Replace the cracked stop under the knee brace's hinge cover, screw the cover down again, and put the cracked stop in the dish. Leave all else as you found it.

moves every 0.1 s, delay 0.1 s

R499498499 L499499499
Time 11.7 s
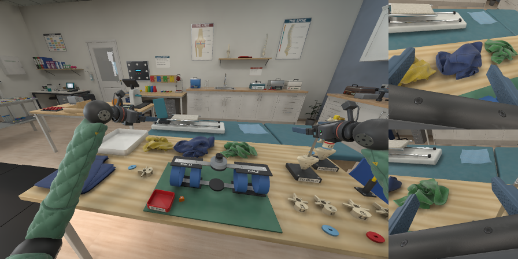C525 R628554383495529596598483510110e669637264 L445550406552533579582505444110e374634303

B495502500
B483507500
B470514500
B460518500
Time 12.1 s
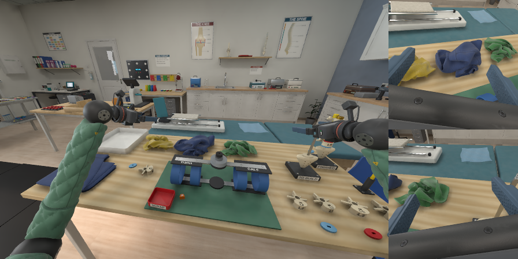C525 R627555382495530595598484510110e669636263 L445551405552534578582505444110e373633302

B458519500
B462517500
B474511499
hold
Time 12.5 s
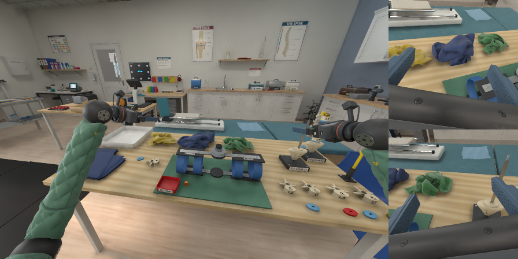C524 R628553384495529596598483510110e670637267 L445550406552533579582505444110e374634306

L501502504
hold
hold
hold
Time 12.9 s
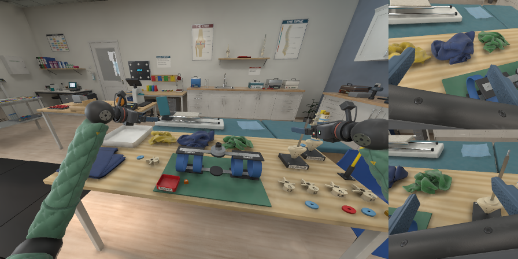C525 R628555384495530595598484510110e669636263 L445551406552534579582505444110e374633302

hold
hold
hold
hold
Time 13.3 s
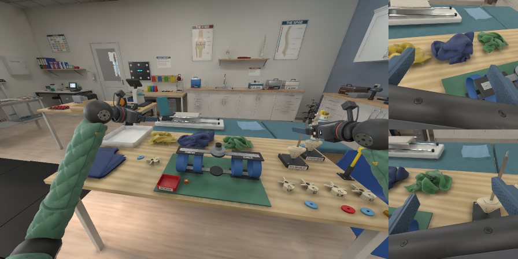C524 R628554383495529595598483510110e669637264 L445550406552533579582505444110e374634303

hold
L503499497500501501460
L508500497499503503460
L516501497498506506460
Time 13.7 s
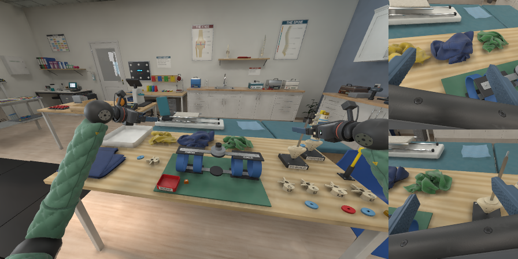C524 R628554383495529596598483510110e669637264 L447551406553535577581506442085e374633303

L524501497498508509471
L530501495498510511500
L534503494497512512500
L536503494496513512500e511479522
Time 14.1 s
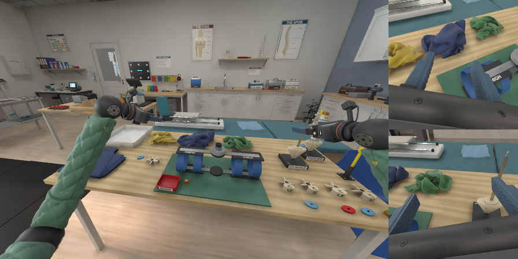C525 R628554383495529595598483510110e669637264 L457552404556545569572514432056e374627308

L535503494496513513500e514478523
L535503494496513513500
L536503494496513513500
L535503494497513513500
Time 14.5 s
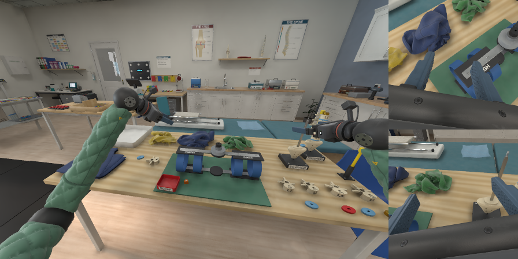C525 R627554383495529595598483510110e669637264 L473554403558560555554522419056e378617317

L534503494497513513500
L533503494496512513500e522477522
L533502494496512513500e526478522
L534502494497513512500
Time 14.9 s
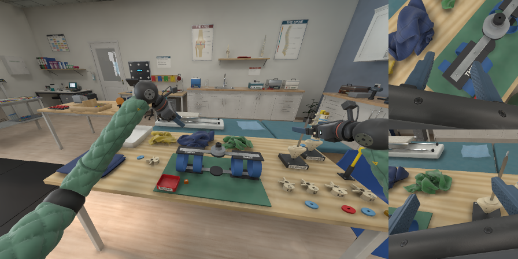C525 R627554383495529595598483510110e669636264 L488556401554574540532526409056e385606326

L535503494497513513500
L534503494496513513500e516462518
L534503494496512513500e514456517
L533505494497512513500e515453516
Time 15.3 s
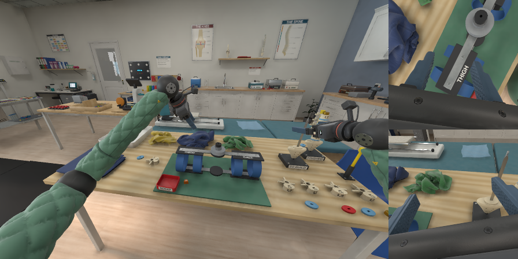C525 R627555383495529595598483510110e669637264 L504559399545585526509525404056e394593334

L533508495497513513500e520458515
L530509496497513512500e520457513
L528511495496512512500e522462511
L525512495496512512500e524461510
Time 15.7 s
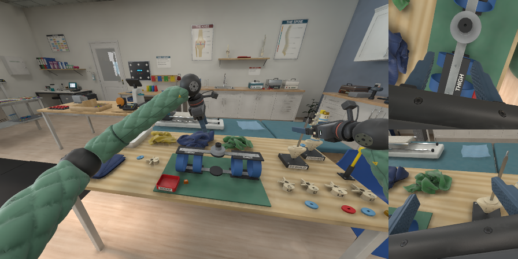C525 R627554383495529595598483510110e669636264 L518563397531594514485519403056e400573340

Re500500500 L523514495497513512500e522458508
L520517496497513513500e524461506
L518518496497512512500e528467506
L515519497497511511500e526471504
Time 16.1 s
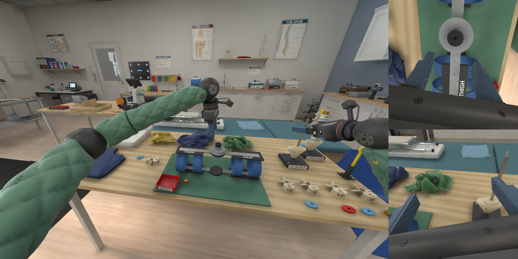C525 R627554383495529595598484510110e669636264 L529572396512599503462507408056e411552344

L511515497498510510500e526482504
L506512497498507507500e521491503
L504507498499504504500e515492502
Le508496501
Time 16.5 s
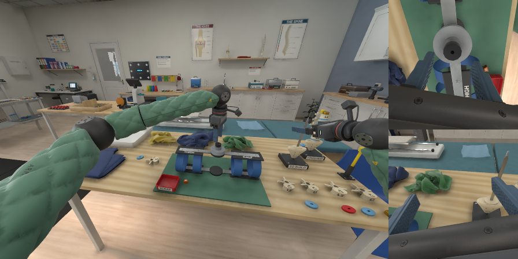C525 R627554383495529595598483510110e669636264 L532578395500600500452500412056e418544345

hold
hold
hold
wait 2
L499498498
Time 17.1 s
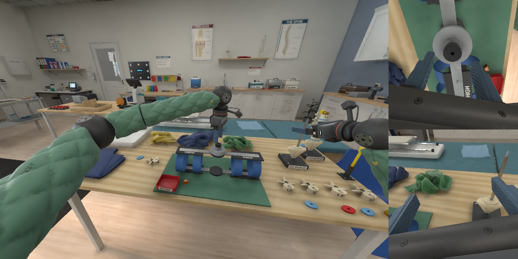C525 R627555383495529595598483510110e669636264 L533578395500600500452500413056e418544345

L499497497
hold
hold
hold
L500502499500499500490
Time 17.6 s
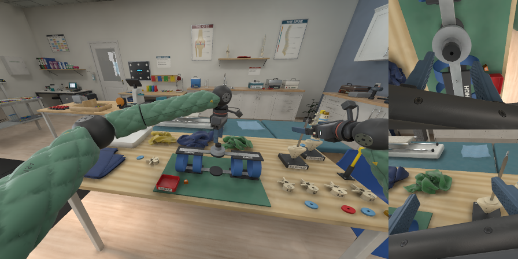C525 R627555383495529595598483510110e669636264 L533578395500600500452500413056e418544345

L501507499500498500500
L501514499500496500500
L501519500500494500500
L500517499500495500500
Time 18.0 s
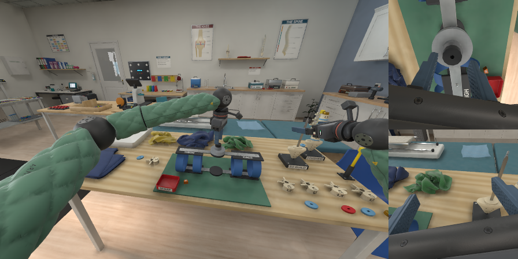C525 R627555383495529595598483510110e669636264 L533582395500600500454500411046e418546345

L500510498500497500500
hold
hold
L499498499
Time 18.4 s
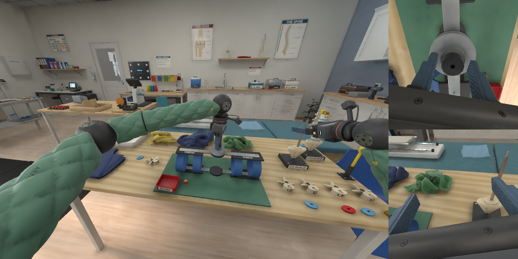C525 R627555383495529595598483510110e669636264 L533587395500600499459499409046e418549345

hold
L499499499
hold
L499498499500500500460
L499498499501500500460
L500498498501500500460
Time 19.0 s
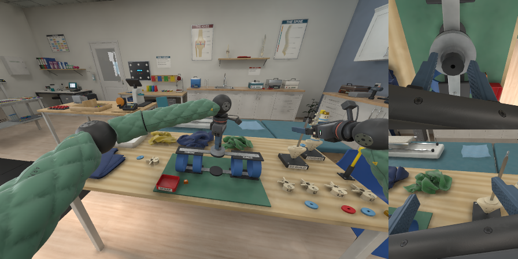C525 R627555383495529595598483510110e669636264 L533587395500600499459499409040e418549345

hold
L500499499500495500500
L500499499500488500500
L500499498500479500500
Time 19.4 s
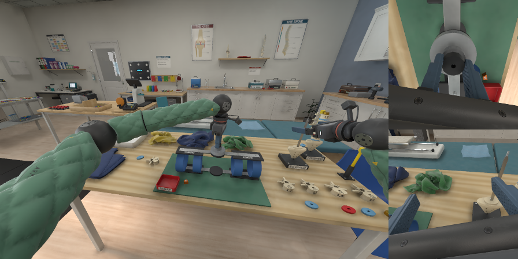C525 R627555383495529595598483510110e669636264 L533587395500600500462500408030e418549345

L500498498501471500500
L500498498501468500500
L500499498500467500500
L500498499501462500500
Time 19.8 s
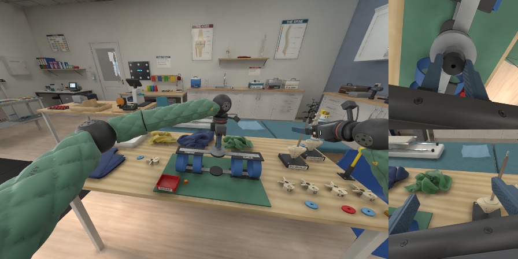C525 R627555383495529595598483510110e669636263 L533587395500600500499500400030e418548345

L500498499501455500500
L500498499501449500500
L499498499501448500500
L499498499501449500500
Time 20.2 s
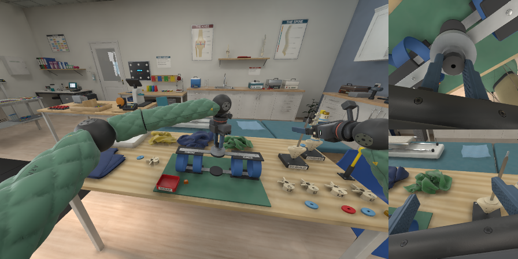C525 R627555383495529595598483510110e669636264 L533587395500600500568499427030e418546345

L499498499501449500500
L499498499501449501500
L499498499500448501500
L499498499500448501500
